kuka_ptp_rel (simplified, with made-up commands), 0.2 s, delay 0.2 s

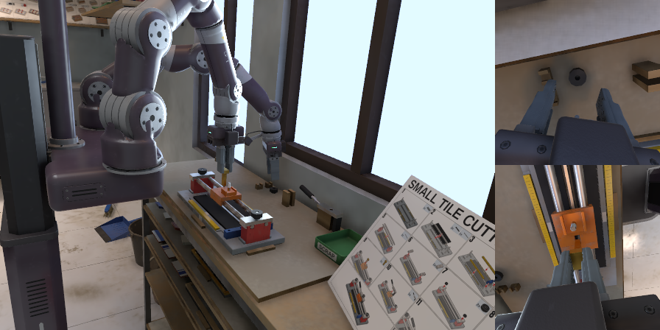R joints -26 9 31 111 -1 28 118, 346 -54 165, 1 -1 -100, -100 1 -1, 15. L joints -15 54 19 58 1 41 -9, 590 47 85, 13 -5 -99, -38 -92 0, 55. Torso joints 752. Base. Camera -116 -946 497, 49 82 -30, 86 -50 6

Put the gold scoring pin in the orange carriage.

R: PTP_REL {A1 0.05, A2 2.01, A3 1.32, A4 -0.79, A5 -0.20, A6 -2.53, A7 0.17}
R: GRIP(0.0)
L: PTP_REL {A1 0.08, A2 2.48, A3 0.14, A4 -1.38, A5 0.32, A6 -1.47, A7 -0.06}
L: GRIP(50.8)
